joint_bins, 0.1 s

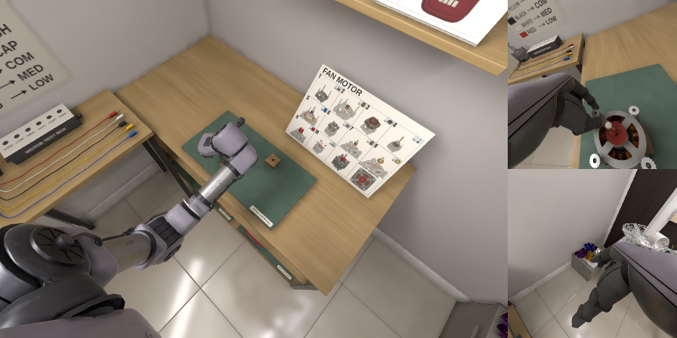R joints -3 7 135 -21 -100 67, 403 -362 247, 31 13 -94, 38 -92 0, 96, tips 15 -12 123, 26 105 124, 5 106 125, -16 106 122, -40 102 103. L joints 9 11 92 -24 -101 108, 447 444 103, 22 0 -98, 34 -94 8, 4, tips 15 -33 125, 22 -61 126, 5 -43 74, -11 -40 66, -27 -38 59. Torso joints 480. Base. Head 43 63. Camera 206 43 834, 33 31 -89, 68 -73 0

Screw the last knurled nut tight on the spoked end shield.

128 128 128 128 128 128 255 128 128 128 128 128 128 128 128 128 128 128 128 128 128 128 117 137 140 143 147 99 0 128 124 126 128 132 126 128 128 127 128 128 127 128 128 127 128 128 128 128 128 128
